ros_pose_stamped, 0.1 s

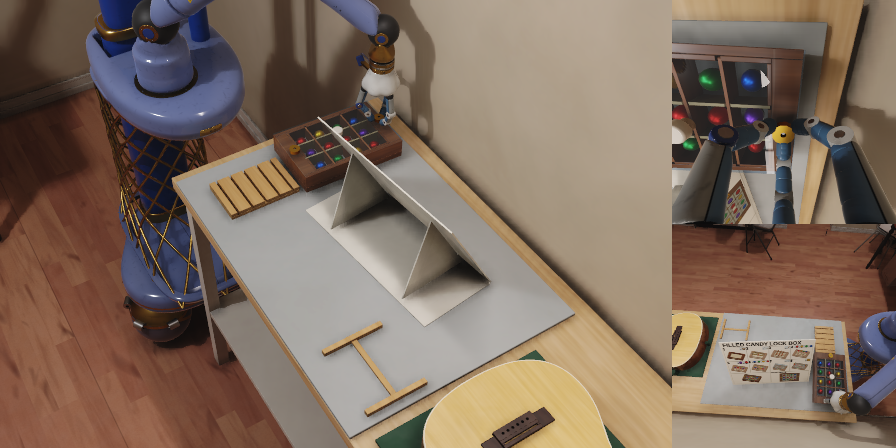R 422 409 80, 0 0 -100, 49 87 0, 19, tips 0 -18 146, 15 10 146, -15 8 146. Base. Camera 1755 -520 1441, -58 35 -73, 52 86 0
pose: {position: {x: 0.4224, y: 0.4091, z: 0.0802}, orientation: {x: 0.252, y: 0.968, z: -0.002, w: 0.003}}
gripper: {position: 0.0193}
thumb: {thumb_x: 0.0000, thumb_y: -0.0180, thumb_z: 0.1460}
index: {index_x: 0.0147, index_y: 0.0095, index_z: 0.1457}
middle: {middle_x: -0.0152, middle_y: 0.0085, middle_z: 0.1463}
base: {forward: 0.0000, left: 0.0000, turn_left: 0.000}

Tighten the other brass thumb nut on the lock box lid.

pose: {position: {x: 0.4209, y: 0.4089, z: 0.0808}, orientation: {x: 0.470, y: 0.882, z: 0.000, w: 0.002}}
gripper: {position: 0.0044}
thumb: {thumb_x: 0.0000, thumb_y: -0.0069, thumb_z: 0.1408}
index: {index_x: 0.0010, index_y: 0.0008, index_z: 0.1380}
middle: {middle_x: 0.0008, middle_y: -0.0016, middle_z: 0.1373}
base: {forward: -0.0001, left: -0.0001, turn_left: 0.000}
